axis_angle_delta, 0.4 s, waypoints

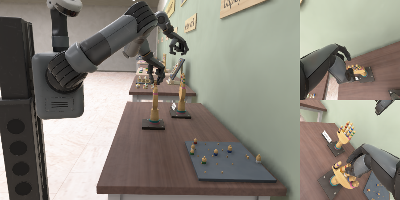R 507 143 986, -1 2 -100, 99 12 -1, 14, tips 17 32 124, 25 63 125, 6 63 125, -14 43 57. L 659 196 1123, 0 0 -100, -100 -3 0, 14, tips 17 -25 107, 26 -68 110, 6 -44 75, -13 -40 67. Base. Camera 130 -974 1156, 29 93 -23, 96 -29 3

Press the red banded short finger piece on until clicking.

right position: 0.6 0.0 2.3; rotation: -0.56 -0.37 -0.74 0.5; gripper: 2.0; thumb: 0.0 -0.4 0.0; index: 0.0 0.2 0.0; middle: 0.0 0.3 0.0; ring: 0.0 -0.2 0.9
left gripper: 1.4; thumb: 0.0 0.0 0.0; index: 0.0 0.0 0.0; middle: 0.0 0.0 0.0; ring: 0.0 0.0 0.0
